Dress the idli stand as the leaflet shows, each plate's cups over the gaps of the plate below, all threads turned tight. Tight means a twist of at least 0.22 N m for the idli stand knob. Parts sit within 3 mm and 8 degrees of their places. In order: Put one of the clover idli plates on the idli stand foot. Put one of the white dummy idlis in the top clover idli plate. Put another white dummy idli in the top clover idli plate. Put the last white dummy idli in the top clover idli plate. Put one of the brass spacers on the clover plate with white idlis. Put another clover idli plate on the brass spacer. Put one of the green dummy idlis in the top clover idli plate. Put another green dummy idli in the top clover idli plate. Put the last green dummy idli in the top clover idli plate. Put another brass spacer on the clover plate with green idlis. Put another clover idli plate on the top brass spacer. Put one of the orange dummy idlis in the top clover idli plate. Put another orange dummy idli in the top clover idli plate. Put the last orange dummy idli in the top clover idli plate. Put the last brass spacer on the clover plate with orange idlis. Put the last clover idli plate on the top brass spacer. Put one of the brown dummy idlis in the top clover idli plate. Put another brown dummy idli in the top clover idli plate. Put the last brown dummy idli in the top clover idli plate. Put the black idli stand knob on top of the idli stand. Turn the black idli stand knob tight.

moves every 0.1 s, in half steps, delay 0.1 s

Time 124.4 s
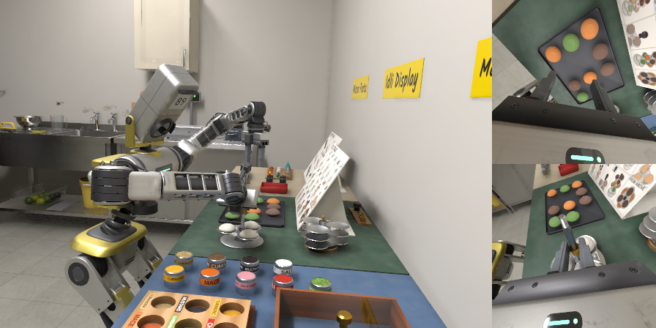C510 R502586531518549585598500480019e429551449 L511566621500600500564500423066e473532678

R500534500
R500516500
hold
hold
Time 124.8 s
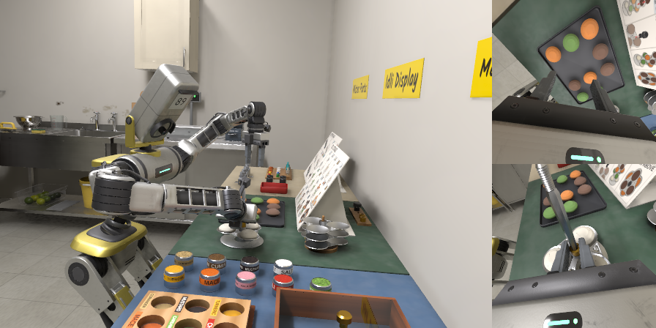C510 R502595531518550585598500480019e430555449 L511566621500600500564500423066e474532678

hold
R500500500500500500521
hold
hold
hold
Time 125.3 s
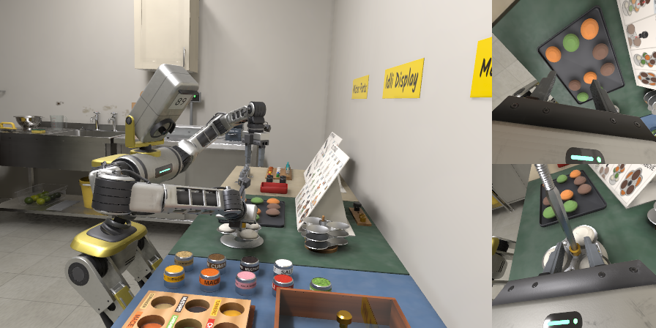C510 R502595531518550585598500480040e430555449 L511566621500600500564500423066e473532678

R498492491 L503512505
R496482474 L507534512
R501470457 L511560521
R513464443499504502500 L515584531500498500500
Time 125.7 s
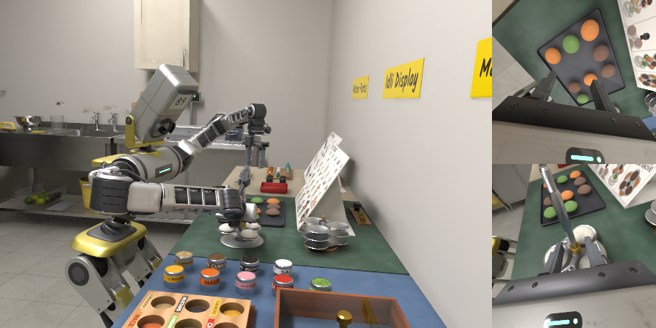C510 R501593529518550585598500480040e428555448 L512570622500600500564500423066e473534679

R539468446498508501500e501486502 L518596536
R572482463496512501500e539480518 L518596534
R594490481496514501500 L516582527
R601488491496516501500 L510562517500498500500
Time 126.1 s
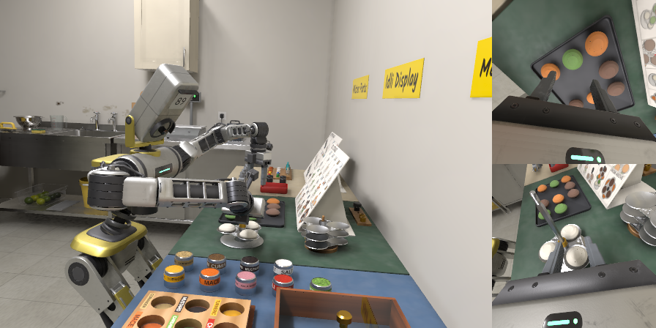C510 R510587518522551583597500474040e430552449 L516589629500600500564500424066e472545685

R600484495498518501500 L504536507
R601482500496518501500
R601484502496516501500 L500502500
R601484502496516501500e569490559
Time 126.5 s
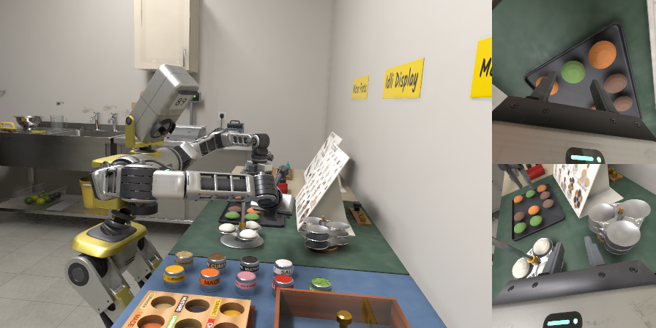C510 R532584517531554578593500463040e444550458 L517598631500600500565500424066e471549687

R597486501496516501500e568492565
R593488501496516501500e566502571
R575498505498514501500e554510564
R549510511
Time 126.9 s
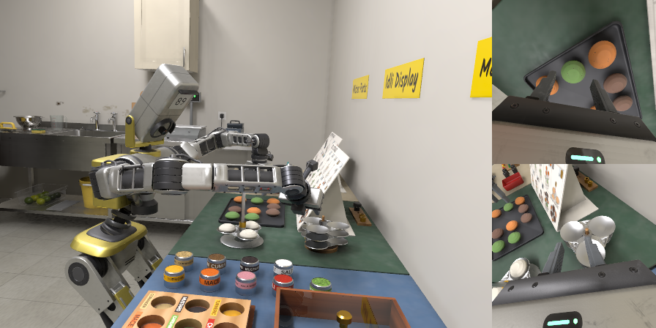C510 R553580517539557573588500453040e459549472 L517598631500600500565500424066e471549687

R527514509498504499500
hold
R502502501
hold
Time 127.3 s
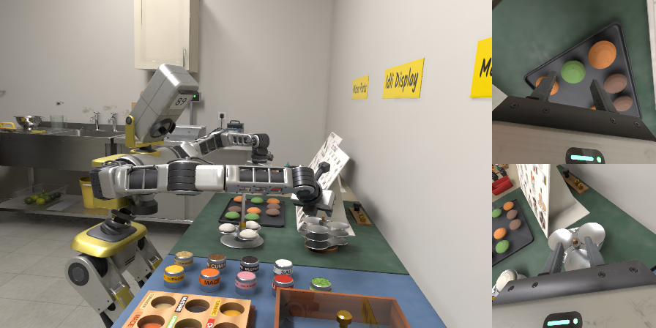C510 R560582519541558571586500450040e465551479 L517598631500600500565500424066e471549687

hold
R511514515
R518530527
R518540527
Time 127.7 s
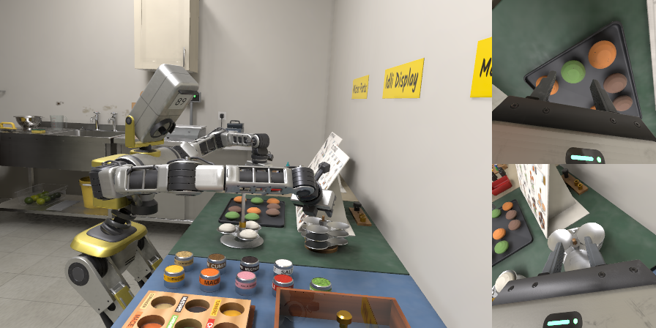C510 R560583520542557570586500449040e465552480 L517598631500600500565500424066e471549687

R510536517
R504522507
hold
hold
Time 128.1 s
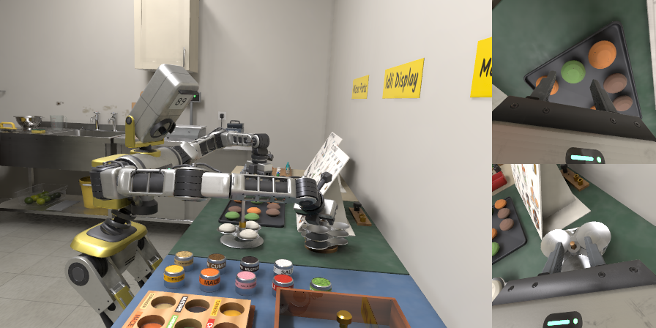C510 R563590524542557570586500449040e468556483 L517598631500600500565500424066e471549687

R500500500500500500460
hold
hold
hold
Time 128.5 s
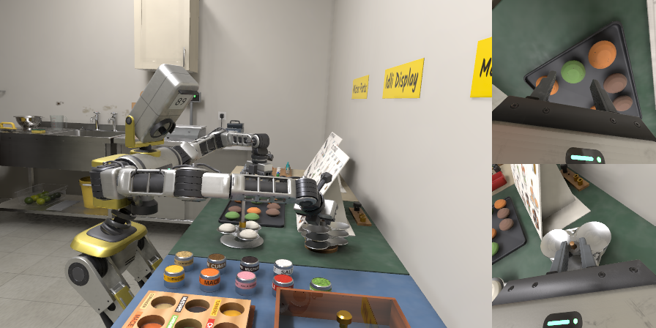C510 R563590524542557570586500449020e468556483 L517598631500600500565500424066e471549687

R500496500
R500474500
R498448501
R493424502
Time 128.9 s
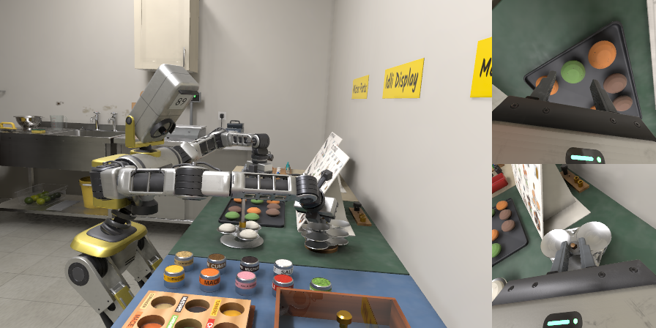C510 R563587524542558570586500449020e468555484 L517598631500600500565500424066e471549687

R485416502500502500500
R462430503
R439452505502504501500e442444437
R424464507502504501500
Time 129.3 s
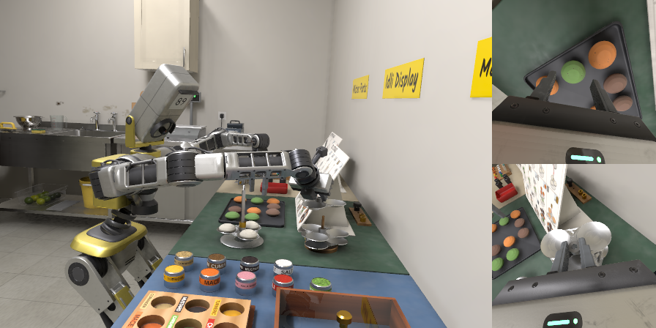C510 R557571525543558570585499448020e464546480 L517598631500600500565500424066e471549687

R410468512500504500500
R399470513500504500500
R395468514
R395468514499502502500
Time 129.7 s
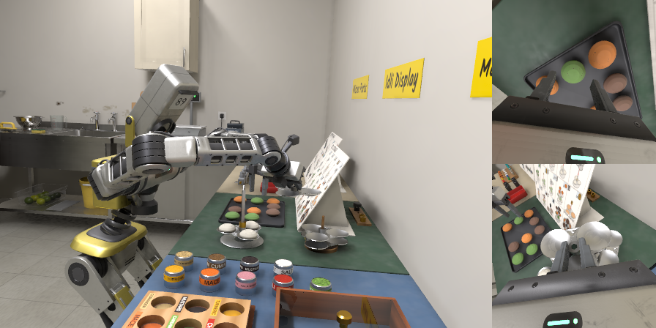C510 R537564527546557568583499444020e447535466 L517598631500600500565500424066e471549687

R395470514499504502500e413464469
R395472514499504502500e413468475
R399472513500504500500e416476480
R412482512e425486485
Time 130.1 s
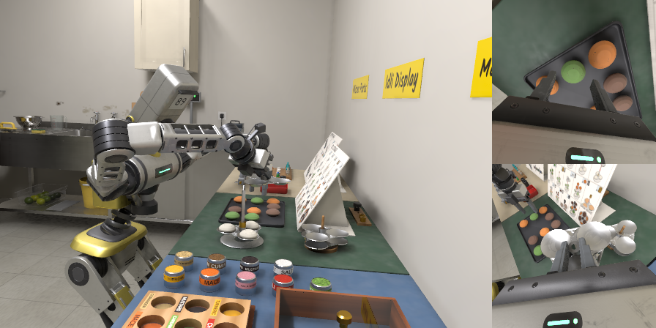C510 R514557529548557566581500441020e427527458 L517598631500600500565500424066e471549687

R436504508499502502500e449498489
R462520504e471504490
R483520502
R496518501
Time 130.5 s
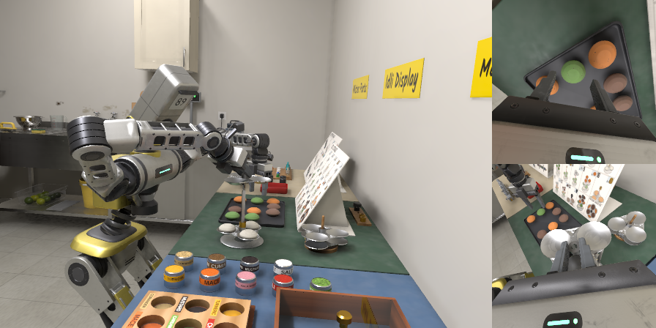C510 R502558531549557566580500440020e415526455 L517598631500600500565500424066e471549687

R500518500
R500514500
R500508500
hold
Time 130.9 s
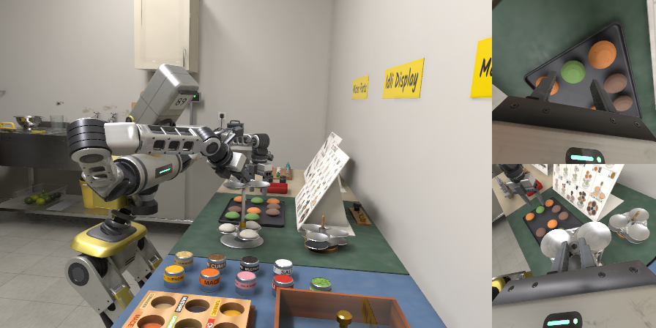C510 R502562531549557566580500440020e415527455 L517598631500600500565500424066e471549687

hold
hold
R502512501
R502528501
R500540500
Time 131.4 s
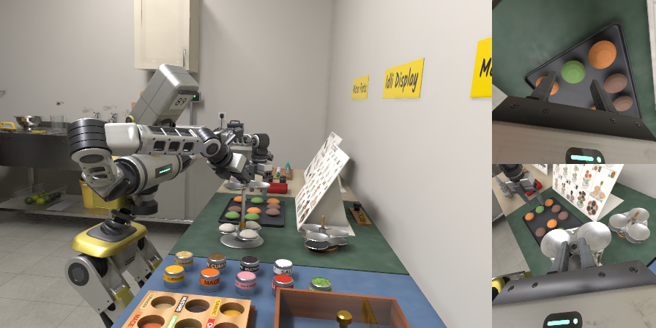C510 R502563531549558566580500440020e416527454 L517598631500600500565500424066e471549687

R498548499
R501564498
R501574498
R501574498
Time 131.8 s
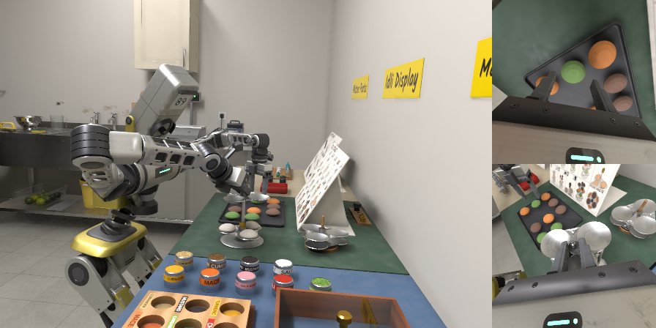C510 R502576531549557566580500440020e419532453 L517598631500600500565500424066e471549687

R500566500
R500548500
R500530500
hold
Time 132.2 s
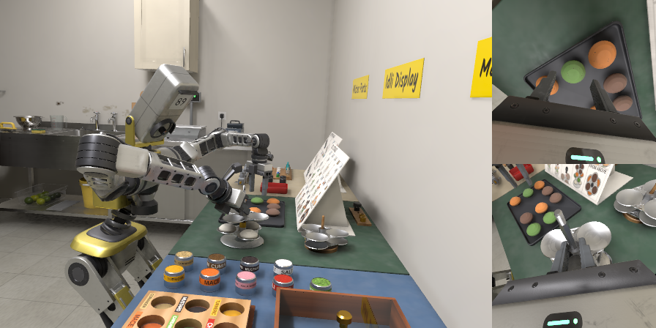C510 R502588531549557566580500440020e421535452 L517598631500600500565500424066e471549687

R500502500
hold
hold
R500500500500500500512
hold
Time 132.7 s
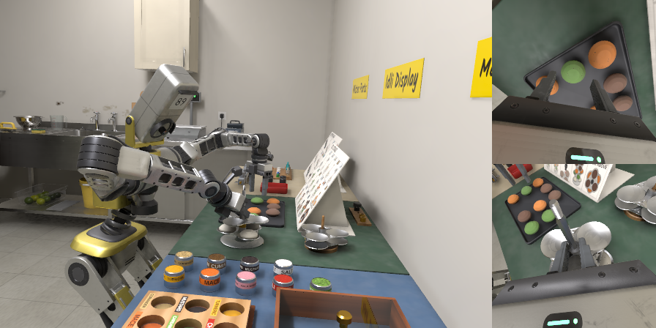C510 R502590531549558566580500440020e422535452 L517598631500600500565500424066e471549687

hold
hold
R494492492
R483478477
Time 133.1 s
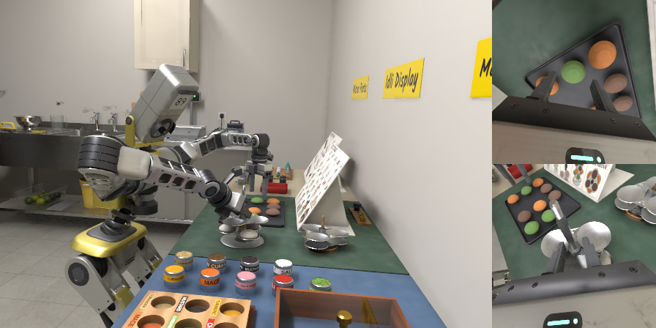C510 R502590531549558566580500440032e422535452 L517598631500600500565500424066e471549687

R472460458500502500500e438528476
R466448439500506500500e419552469
R466444423500512500500e414566471
R469450411500520500500e414566480
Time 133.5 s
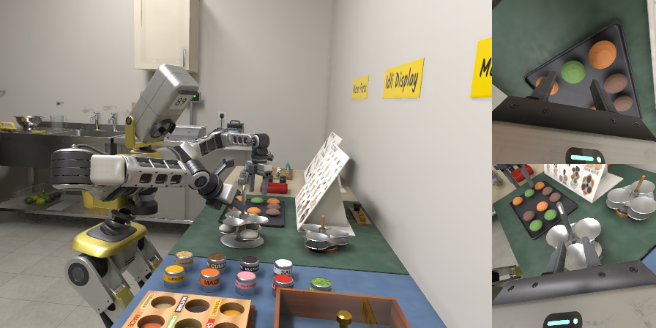C510 R496580520551557564578500438032e410542447 L517598631500600500565500424066e471549687

R473454406500524500500
R473454404500524500500
R476454409500524500500 L498510499
R479460422500520500500 L498528501
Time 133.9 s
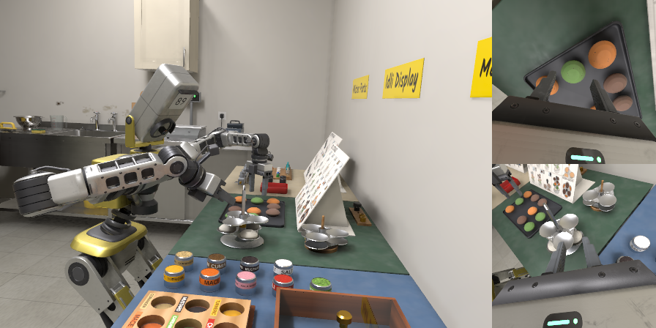C510 R490570500562557554566500425032e392555444 L517599631500600500565500424066e471549687

R483470440500516500500 L498540501e498526508
R489480456500512500500 L500538500e500528506
R494488474 L500528500e499512504
R499494489500502500500 Le500502500
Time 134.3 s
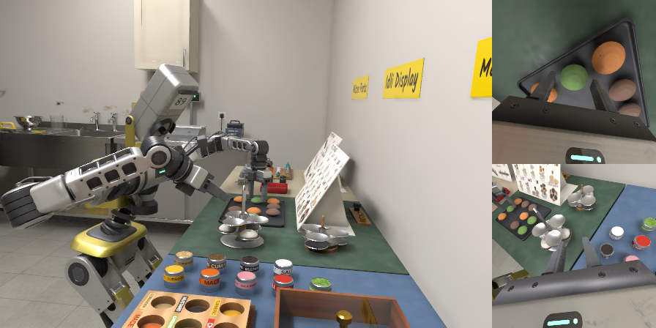C510 R486564488567557547557500418032e386562445 L516606631500600500565500424066e472553687

hold
hold
hold
L500500500500500500494
hold
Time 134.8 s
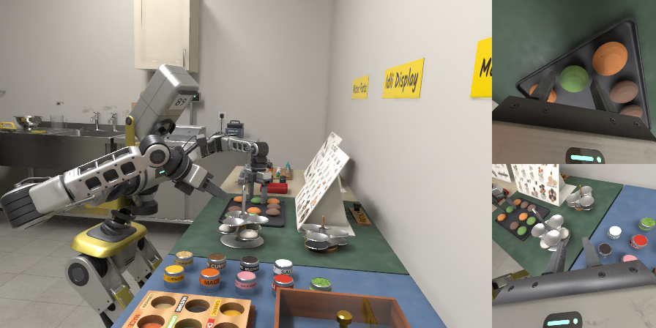C510 R486563487568557547557500418032e386562445 L516607631500600500565500424066e472553687

L500500500500500500494
hold
L500500500500500500494
hold
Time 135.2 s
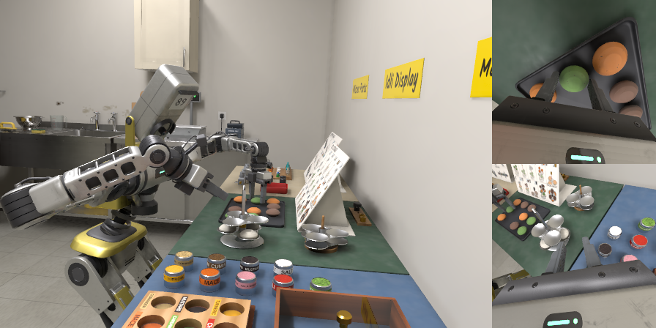C510 R486563487568557547557500418032e386562445 L516607631500600500565500424053e472553687

L500500500500500500494
hold
R497494489500502500500 L500488500
R491484471500508500500 L500464500
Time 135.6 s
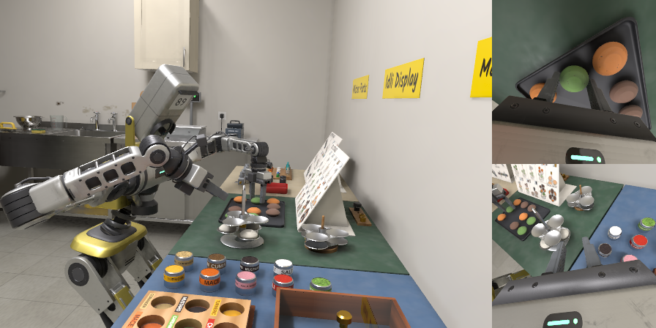C510 R486563487568557547557500418032e386562445 L516607631500600500565500424052e472553687

R483472446500514500500 L494448482
R478462420500520500500 L482448452500502500500
R473456406500524500500 L472458426500504500500
R472452402500526500500 L466474408500504500500
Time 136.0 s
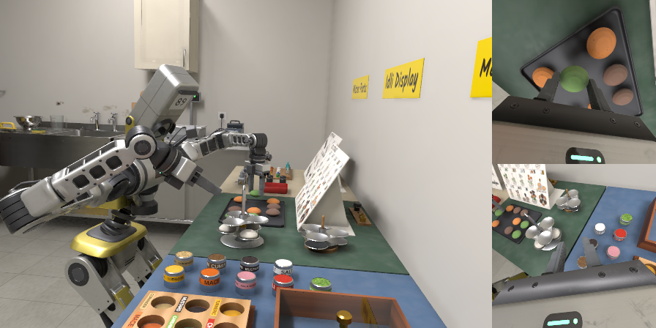C510 R482555470574557537545500410032e382566446 L513596622500600500564500423052e476547683

R471452404500526500500 L464484402500504500500e543444445
R474454402500526500500 L464488402500504500500e544444435
R472452402498524499500 L464486402498504499500e541450430
R471452404498524499500 L464488400498506501500e539454423
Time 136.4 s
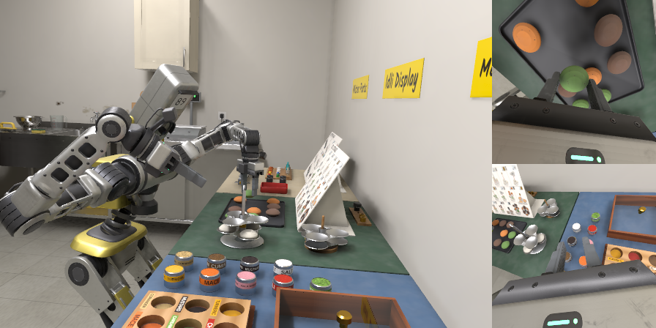C510 R475545449580556522527500404032e382565446 L505592600501600501562500421052e485535669

R471452404500526500500 L462488399e536456416
R471452404500526500500 L462486399498504499500e531458411
R471454404500524500500 L464486400498504499500e524462407
R471452404498524499500 L466486400498504501500
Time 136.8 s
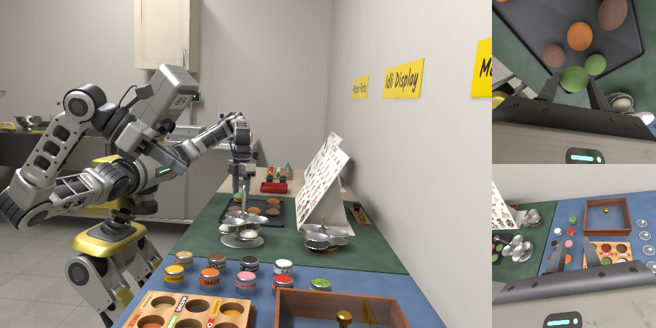C510 R470535430582556509511500401032e384561445 L498590581501600501559500419052e491528655

R471454404498526499500 L464486400499504502500
R469454403500526500500 L464486402500506500500
R466456402500526500500 L464486402
R459460404498526499500 L466488400498504499500
